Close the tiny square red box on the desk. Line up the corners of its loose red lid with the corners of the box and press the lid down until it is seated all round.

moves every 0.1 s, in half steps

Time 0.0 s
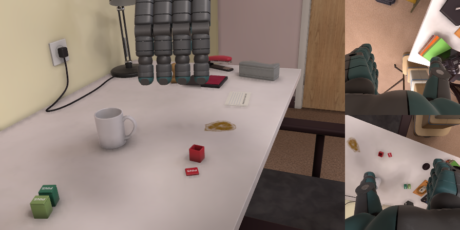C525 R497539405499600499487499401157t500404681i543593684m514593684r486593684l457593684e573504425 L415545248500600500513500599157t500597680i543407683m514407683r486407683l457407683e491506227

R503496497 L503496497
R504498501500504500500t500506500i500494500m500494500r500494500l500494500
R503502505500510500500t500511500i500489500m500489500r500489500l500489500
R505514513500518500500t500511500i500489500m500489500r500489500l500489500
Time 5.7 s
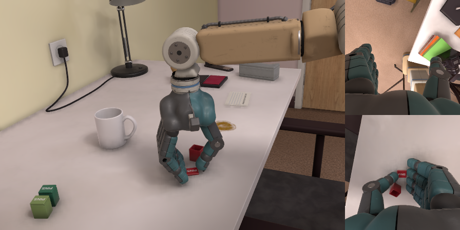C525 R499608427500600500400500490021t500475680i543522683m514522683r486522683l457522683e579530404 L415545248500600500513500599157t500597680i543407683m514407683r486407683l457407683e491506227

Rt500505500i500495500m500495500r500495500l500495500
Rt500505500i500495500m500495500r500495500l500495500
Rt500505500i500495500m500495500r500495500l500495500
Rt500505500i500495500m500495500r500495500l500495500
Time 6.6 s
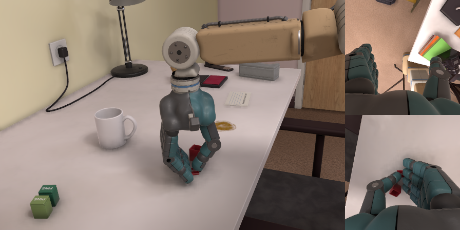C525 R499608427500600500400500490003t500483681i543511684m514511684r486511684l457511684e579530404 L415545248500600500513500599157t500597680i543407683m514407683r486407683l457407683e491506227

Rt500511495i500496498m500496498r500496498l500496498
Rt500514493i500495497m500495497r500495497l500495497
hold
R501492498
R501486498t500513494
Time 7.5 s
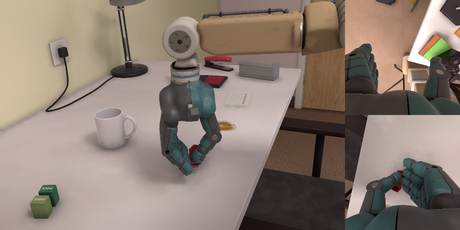C525 R499602428500600500400500492003t500484680i543512683m514512683r486512683l457512683e580528407 L415545248500600500513500599157t500597680i543407683m514407683r486407683l457407683e491506227

R505454511500520500500
R508462525500530500500
R513472534500534500500
R514482540500536500500
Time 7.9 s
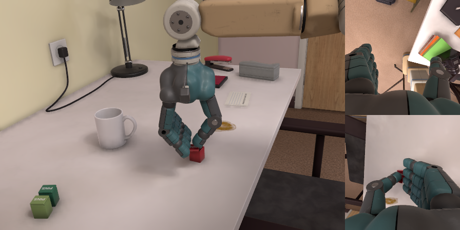C525 R500594433500600500401500512003t500484680i543512683m514512683r486512683l457512683e582523412 L415545248500600500513500599157t500597680i543407683m514407683r486407683l457407683e491506227

R514492540500536500500
R511498536500534502500
R509504527500532502500
R508508516500530500500
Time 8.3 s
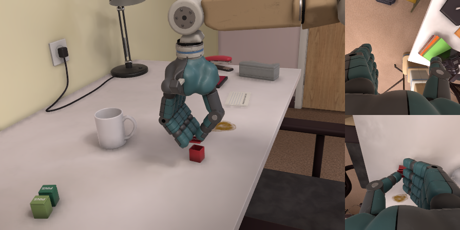C525 R503595441500600500407500538003t500484680i543512683m514512683r486512683l457512683e583520415 L415545248500600500513500599157t500597680i543407683m514407683r486407683l457407683e491506227

R506506507500522500500
R504502501502512500500
R504498499502506500500
hold
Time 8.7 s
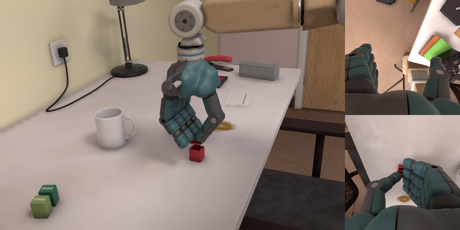C525 R503596442500600500413500549003t500484680i543512683m514512683r486512683l457512683e582520415 L415545248500600500513500599157t500597680i543407683m514407683r486407683l457407683e491506227

R501496498
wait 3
R501498498500500502500
R501502498
R501506498
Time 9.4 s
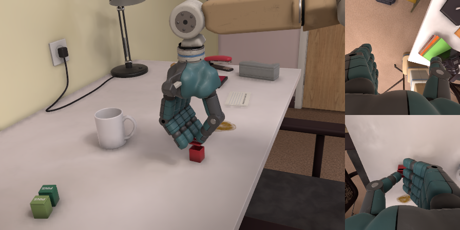C525 R503597442500600500413500549003t500484680i543512683m514512683r486512683l457512683e582520415 L415545248500600500513500599157t500597680i543407683m514407683r486407683l457407683e491506227

R500508498
R500508498
R501508498
R504510499
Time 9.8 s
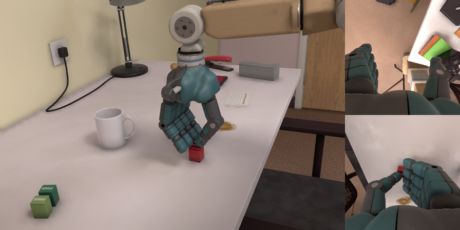C525 R502600442500600500413500549003t500484680i543512683m514512683r486512683l457512683e581521414 L415545248500600500513500599157t500597680i543407683m514407683r486407683l457407683e491506227

R506510499
R508514498
R508520498
R508522498
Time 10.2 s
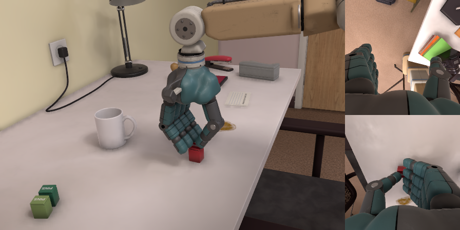C525 R502600442499600500412499548003t500483680i543512683m514512683r486512683l457512683e581522413 L415545247500600500513500599157t500597680i543407683m514407683r486407683l457407683e491506228

R508524498
hold
hold
R508516498
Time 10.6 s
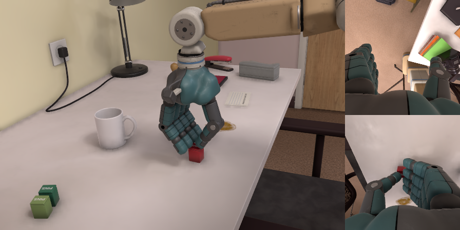C525 R502600442499600501412499548003t500483680i543512683m514512683r486512683l457512683e580522413 L415545247500600500513500599157t500597680i543407683m514407683r486407683l457407683e491506228

R506510499
R504502499
R503496497
R501490498
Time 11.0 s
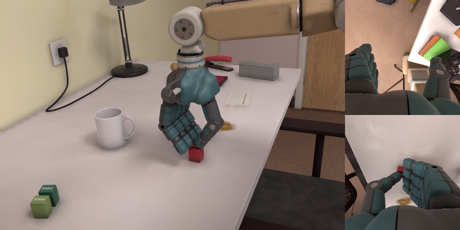C525 R502600442500600500413500549003t500483680i543512683m514512683r486512683l457512683e581522413 L415545248500600500513501599157t500597680i543407683m514407683r486407683l457407683e491506228

R503484497
hold
R503490497
hold
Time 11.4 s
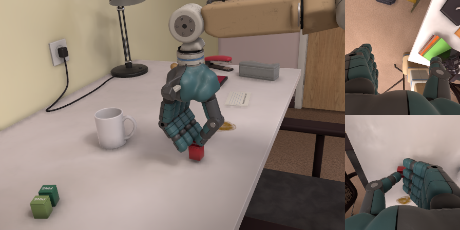C525 R502598442500600500413500549003t500483680i543512683m514512683r486512683l457512683e581521414 L415545248500600500513500599157t500597680i543407683m514407683r486407683l457407683e491506227

hold
hold
R501502498
R501506498
R503504497
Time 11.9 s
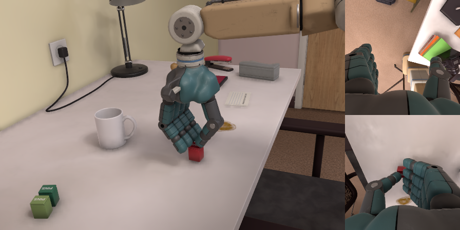C525 R502600442500600500413500549003t500483680i543512683m514512683r486512683l457512683e581522414 L415545248500600500513500599157t500597680i543407683m514407683r486407683l457407683e491506227

R503500497
hold
R502498500
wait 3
R501496498t500510496i500498499m500498499r500498499l500498499
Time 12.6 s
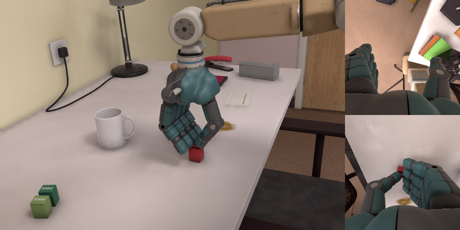C525 R502600442500600500413500549003t500483680i543512683m514512683r486512683l457512683e581522413 L415545248500600500513500599157t500597680i543407683m514407683r486407683l457407683e491506227

Rt500495499i500510500m500510500r500510500l500510500
Rt500478501i500517501m500518501r500518501l500517501
R501494498t500473502i500524501m500526501r500526501l500524501
R503488497t500476501m500522500r500522500
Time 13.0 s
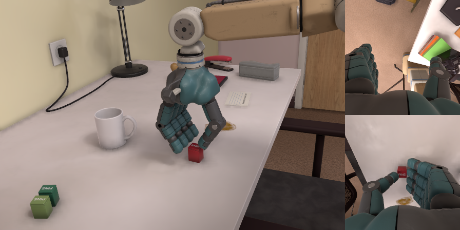C525 R502600442500600500413500549031t500471680i543527684m514527684r486527684l457527684e581522413 L415545248500600500513500599157t500597680i543407683m514407683r486407683l457407683e491506227

R503480497i500514500l500514500
R503464497
R505448495
R508438490i500501500l500501500
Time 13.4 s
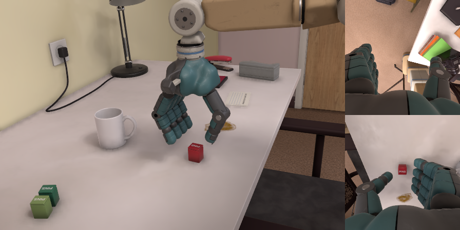C525 R503593441500600500413499549058t500457681i543541684m514541684r486541684l457541684e583519416 L415545248500600500513500599157t500597680i543407683m514407683r486407683l457407683e491506227

R511436487
R514440484t500499500
R516448481
R513464484
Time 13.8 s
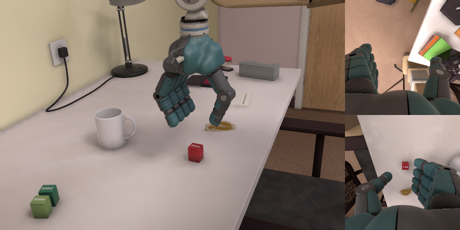C525 R505581438499600501413499549059t500456680i543541684m514541684r486541684l457541684e588512421 L415545248500600500513500599157t500597680i543407683m514407683r486407683l457407683e491506227

R512478489
R507488494
hold
hold
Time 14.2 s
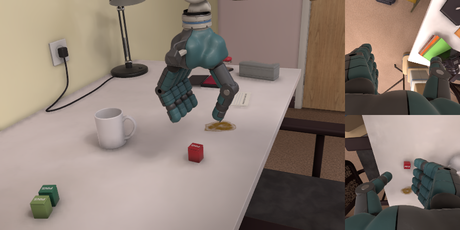C525 R506579437500600500413500549060t500456680i543541684m514541684r486541684l457541684e590510422 L415545248500600500513500599157t500597680i543407683m514407683r486407683l457407683e491506227

hold
hold
hold
hold
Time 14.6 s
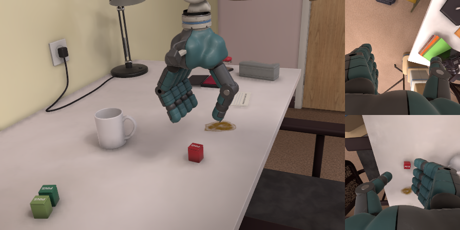C525 R506579437500600500413500549060t500456680i543541684m514541684r486541684l457541684e589510422 L415545248500600500513500599157t500597680i543407683m514407683r486407683l457407683e491506227

hold
hold
hold
hold
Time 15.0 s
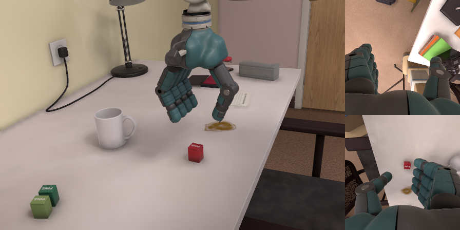C525 R506579437500600500413500549060t500456680i543541684m514541684r486541684l457541684e589510422 L415545248500600500513500599157t500597680i543407683m514407683r486407683l457407683e491506227

done
